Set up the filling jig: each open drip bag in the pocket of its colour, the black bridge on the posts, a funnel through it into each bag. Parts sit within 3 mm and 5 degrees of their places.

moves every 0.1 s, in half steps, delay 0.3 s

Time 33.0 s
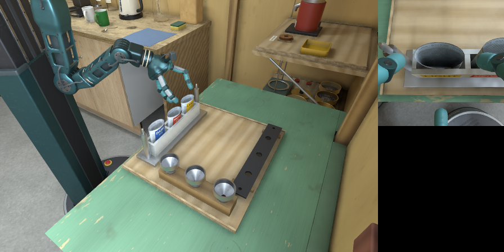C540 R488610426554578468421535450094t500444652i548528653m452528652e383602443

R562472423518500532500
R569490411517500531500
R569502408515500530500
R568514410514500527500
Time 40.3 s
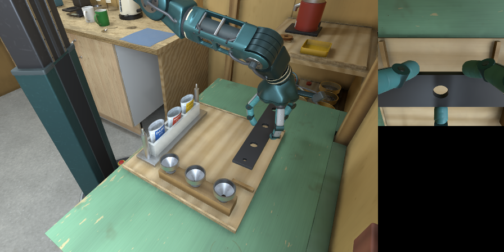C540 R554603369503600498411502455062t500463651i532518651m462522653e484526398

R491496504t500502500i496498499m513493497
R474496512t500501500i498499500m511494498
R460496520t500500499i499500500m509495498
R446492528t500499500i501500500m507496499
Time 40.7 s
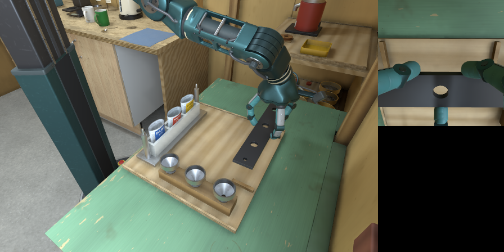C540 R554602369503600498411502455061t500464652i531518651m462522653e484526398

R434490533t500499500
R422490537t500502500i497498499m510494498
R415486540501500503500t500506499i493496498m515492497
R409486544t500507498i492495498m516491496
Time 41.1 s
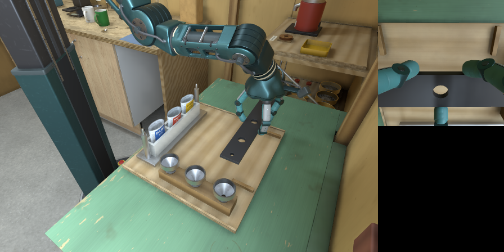C540 R545601373503600498411502455063t500462651i532519652m462522653e475543403

R408488545t500505498i493496498m515492496
R408488545t500503499i496498499m512493497
R408488545t500501500i498499500m510494498
R408490545502500501500t500501500
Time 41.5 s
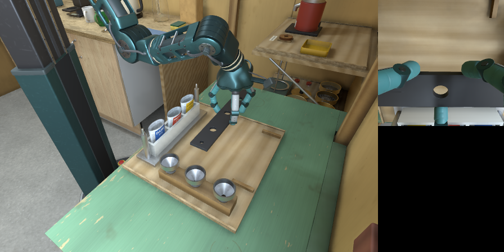C540 R526599382502600498411501455061t500464651i531518651m462522653e460558412

R410492546
R411496545
R413500544
R427506536501500503500
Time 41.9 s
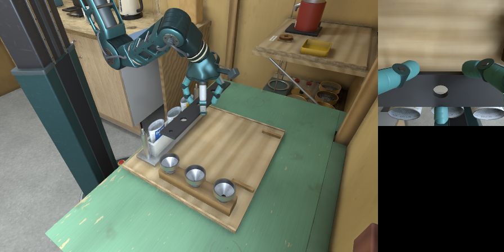C540 R506597392502600498410501456062t500463651i532518652m462522653e445568421

R447510527
R470510515
R488506505
hold
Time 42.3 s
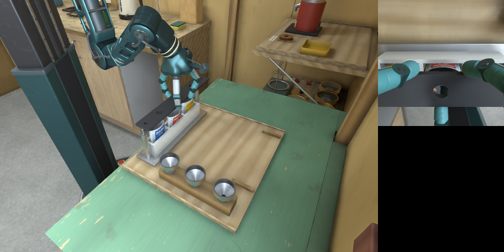C540 R489598400502600499410501456062t500463651i532518652m462522653e432572431

hold
hold
R500506500502500501500
R501512498
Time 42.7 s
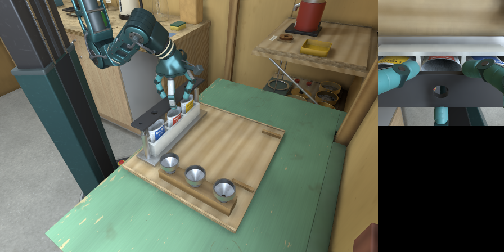C540 R487599401501600499410501456062t500463651i532518652m462522653e428573434

R502514497
R501512498
R500512500
R499514502
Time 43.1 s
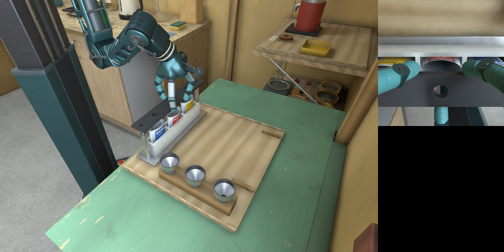C540 R487601401501600500410500456062t500463651i532518652m462522653e428573434

R500514500
R500514500
R500512500
R500510500
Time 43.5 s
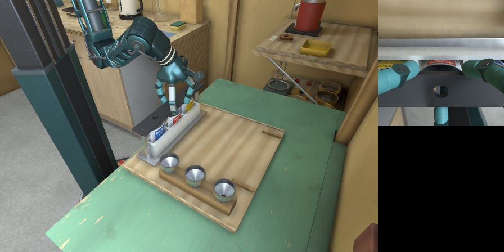C540 R487604401501600500410500456062t500463651i532518652m462522653e427573435

R500506500
R500504500
hold
hold
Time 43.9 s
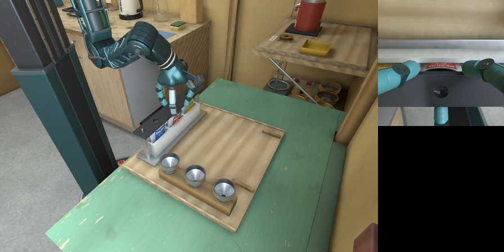C540 R487607401501600500410500456062t500463651i532518652m462522653e427573436

hold
R500502500t500501500i499499499m509495498
Rt500495500i504502500m503498499
Rt500489501i510506501m497502500
R500496500t500488501i511506501m495503500
R500484500t500491501i509505501m494503500
R500470500t500496500m496502500
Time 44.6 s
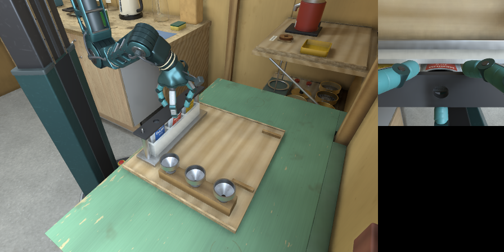C540 R487607401501600499410500455063t500462652i533519651m462522653e426573436

R500460500t500499500i502501500
R501452498
R502444489498496496500
R503438476496492491500
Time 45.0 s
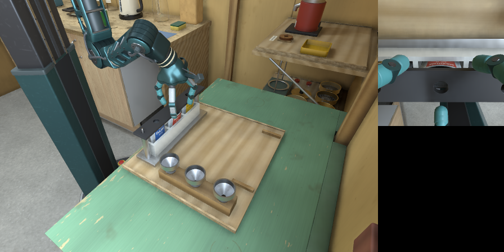C540 R487604401501600499410501455084t500450653i543525653m457525653e427573435

R506448447494488487500
R509464419493486484500
R509484403491486483500
R507502402491488483500
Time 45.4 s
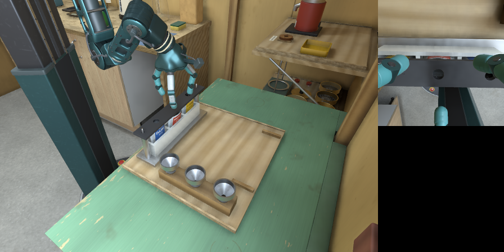C540 R487593399504600498412503453085t500449653i544525653m456525653e431572431

R504518403491488483500
R502528403491486483500
R496540409491486483500
R490550415491486483500
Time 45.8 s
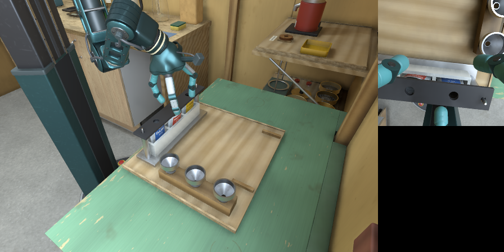C540 R490588380517598493418510444085t500449653i544525653m456525653e435570420

R478560431491488483500
R469562451492488486500
R467554478493490489500
R473536498493494491500
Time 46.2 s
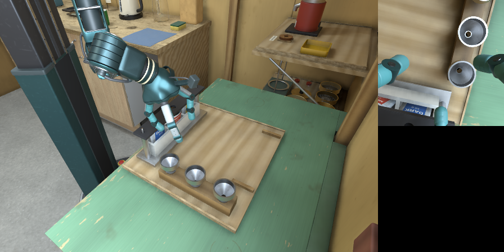C540 R489596360530595491425517436085t500450653i544525653m456525653e434567411

R484518507
hold
R500500500
hold
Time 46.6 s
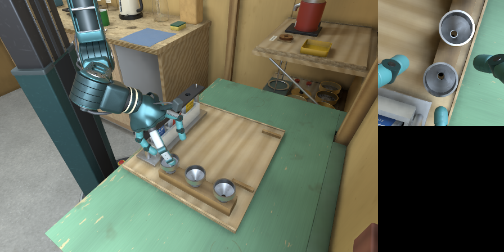C540 R483607354539591489432520430085t500450653i544525653m456525653e430567410

R500506500t500503500i498499500m502499500
R500532500t500508500i493496500m507496500
R502558501t500512500i490494500m510494500
R502558501t500512500i490494500m510494500
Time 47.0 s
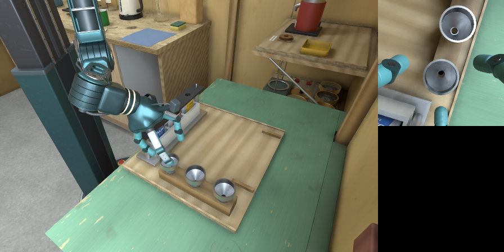C540 R483608354539591488432520430085t500450653i544525653m456525653e430568411

R502540501t500510500i490494500m510494500
R500520500t500504499i494497499m506497499
Rt500502500i499499500m501499500
Rt500502499i498499499m502499499
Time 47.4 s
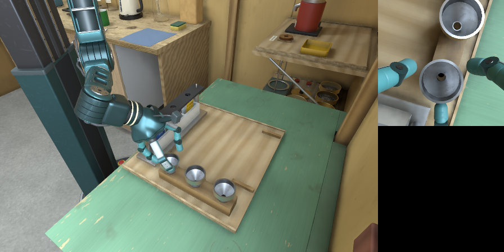C540 R483617354539591489432520430064t500461653i535520653m465520653e430568412

Rt500508498i491495497m509495497
Rt500513496i484491494m516491494
R500500500t500515495i481489493m518489493
Rt500514496
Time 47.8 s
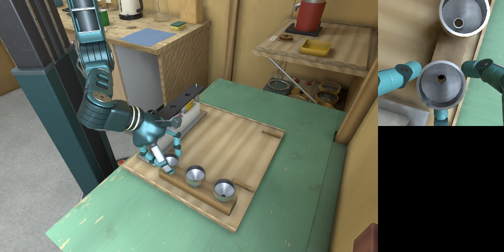C540 R483620354539591488432520430054t500465652i531518652m469518652e430568412

hold
Ri483490494
hold
R500496500
R500480500t500512496i484491494m516491494
R500458500
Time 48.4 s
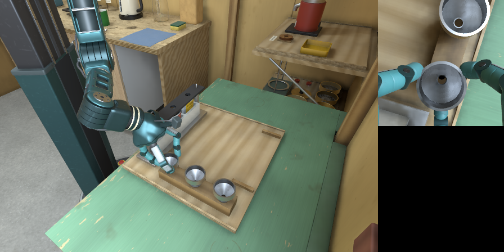C540 R483620354539591488432520430049t500468652i529517652m471517652e430568412

R499438502i484491495
R498428503
R494430515498508496500m516491495
R488436532496518491500
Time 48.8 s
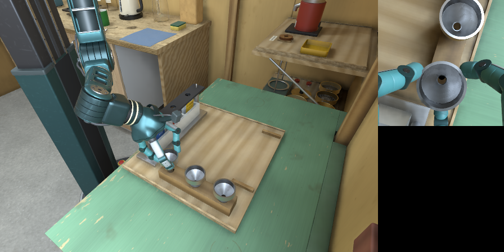C540 R483614354539591488432520430049t500468652i529517652m471517652e430568412

R479438555494526487500
R473436572492530486500t500511497i485492495m514492495
R470440582492532486500t500510497i486492495
R469450587492532486500i487493496m513493496
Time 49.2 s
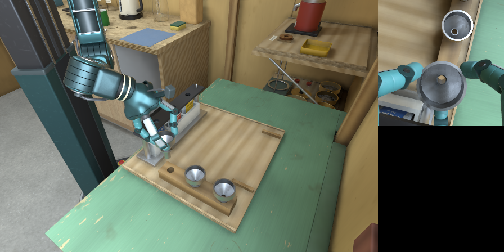C540 R481600359541589483427522435049t500468652i529517652m471517652e428569416

R468466588492532486500t500509497
R469482584492530486500i488493496m512493496
R477504563493524489500
R485522537495516492500
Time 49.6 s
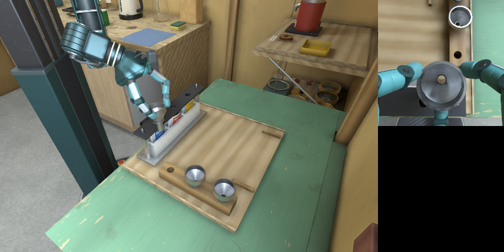C540 R475588375545584468416526452050t500468652i529517652m471517652e422573439

R494520515
hold
hold
hold
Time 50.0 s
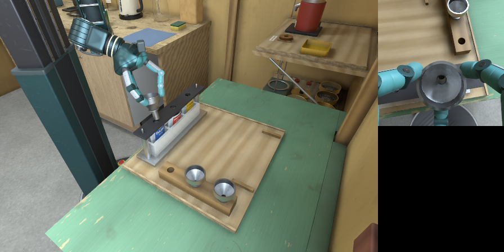C540 R470589387544579458412531464050t500467652i529517652m471517652e416570465

hold
R501502498
R503504495502500501500
R501506498
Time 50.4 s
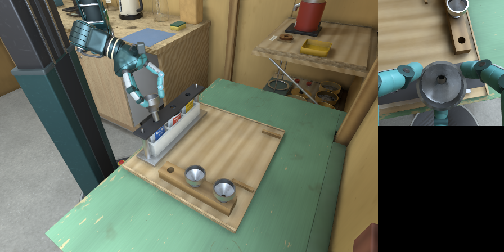C540 R470589386545579458412531464050t500467652i529517652m471517652e416569466

R496508502
R494508506502500501500
R494508506
R498508503504500505500
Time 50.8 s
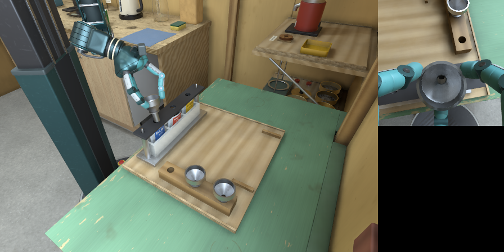C540 R470590386544579458412530464050t500467652i529517652m471517652e416569465

R502506497506500506500
R506506494507500509500
R507508492508500510500
R507508492510500511500
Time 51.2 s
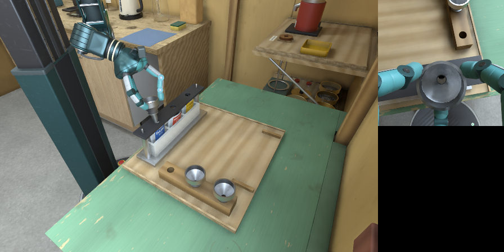C540 R469592387542581460411529465050t500467652i529517652m471517652e416569466

R507506492511500509500
R506506494509500508500
R505508496508500507500
R505510496505500508500
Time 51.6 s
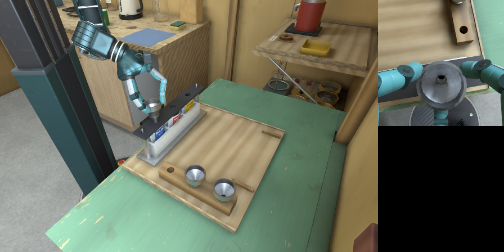C540 R471594386537586465409525467050t500467652i529517652m471517652e416571460

R505510496505500508500
R504510498506500506500
R502510497
R501510498503500502500
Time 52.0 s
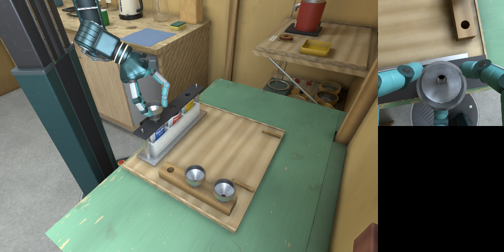C540 R472596385532590470408522468050t500467652i529517652m471517652e416572455

R501510498
hold
hold
hold
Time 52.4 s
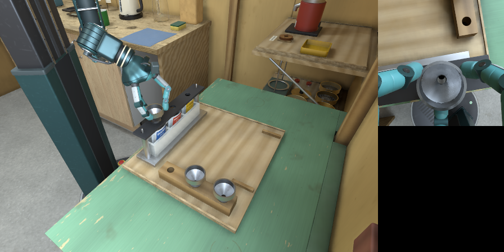C540 R472598384529592473407520469050t500467652i529517652m471517652e417572452

hold
R500502500t500505499i493497499m507496498
Rt500501500i499500500m501500500
Rt500499500i501500500m499500500
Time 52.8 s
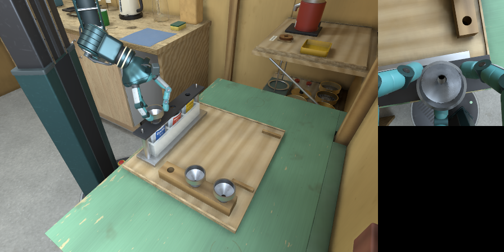C540 R472598384529592473407520469050t500467652i529517652m471517652e417572452

R499498502t500498500i501501500m499501500
R494488506t500498500i501501500m498501500
R492476509t500498500i502501500m498501500
R494470506t500492500i506504500m493504500
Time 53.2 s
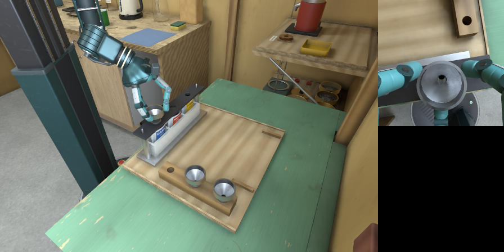C540 R472599384529592473407520469053t500466652i531518653m470517652e417572452

R499464502t500487500i511506500m488507500
R506448490t500488500i510506500
R516436477500502500500t500492500
R534444450
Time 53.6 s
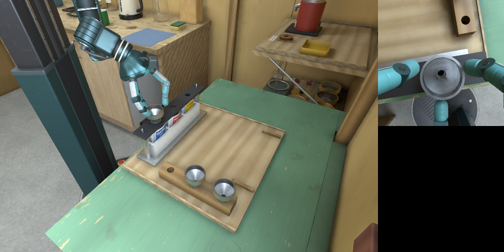C540 R471594386529592473407520469063t500460653i535520653m465520652e417572452

R550462427
R558486414500502500500
R559508412
R557526415500502500500
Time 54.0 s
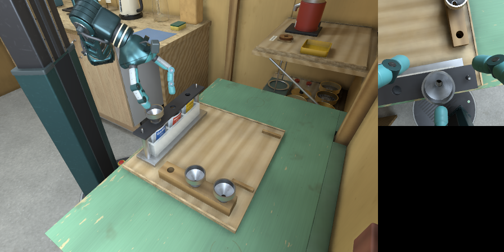C540 R476582378529591472407520470083t500450652i543525653m457525652e422573440

R556540417
R553554422498502499500
R547564428
R541576438497502498500
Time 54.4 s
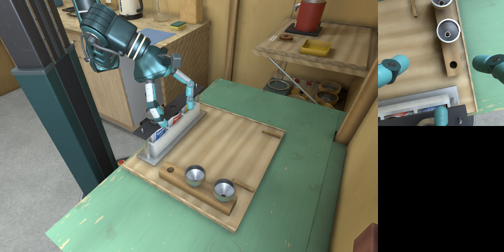C540 R488585360528592473406520471083t500450652i543525653m457525652e430571422

R534582450
R520572470498502499500
R507554484
R500532496498502499500
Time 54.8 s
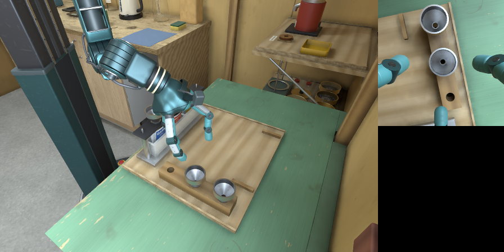C540 R498598346528592472406520472083t500450652i543525653m457525652e435568414

hold
R499502502
hold
R500506500t500503500i498499500m502499500
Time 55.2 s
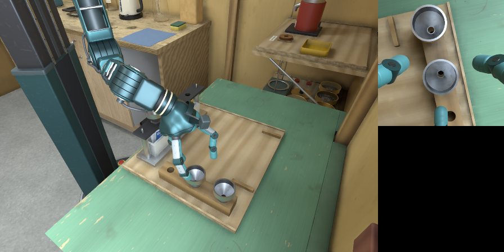C540 R500608343528591471406521473083t500450652i543525653m457525652e437567412

R500532500t500508500i493496500m507496500
R502560501t500512500i490494500m510494500
R502558501t500512500i490494500m510494500
R500540500t500504500i497498500m503498500
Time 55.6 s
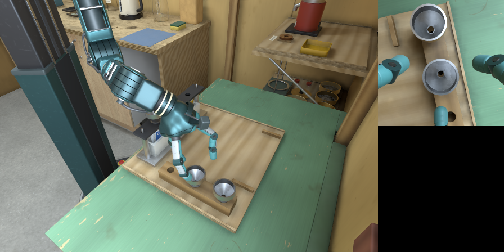C540 R501609343528591471406521473081t500451653i542524653m457525652e436567413

R500518500t500505499i493496499m506496499
R500508500t500502500i498499500m502499500
Rt500504500i496498500m504498500
Rt500503499i496498499m503498499
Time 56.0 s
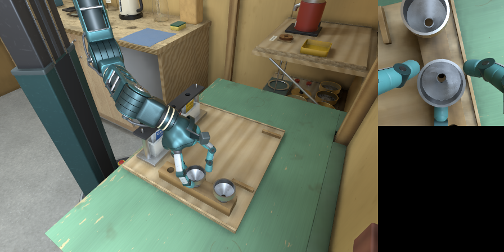C540 R501620343528591471406521473060t500463653i533519653m467519653e436567413

Rt500508497i488493496m510494496
Rt500513496i482490493m516491494
Rt500513496
hold
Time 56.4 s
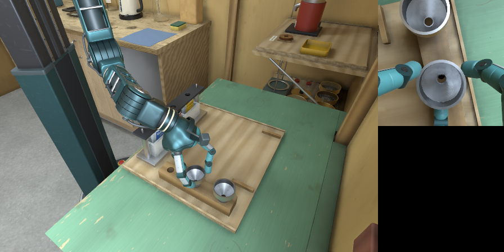C540 R501620343528591471406521473052t500465652i530518652m471517652e436567413

hold
R499478502
R499456502
R500438500
R498430503
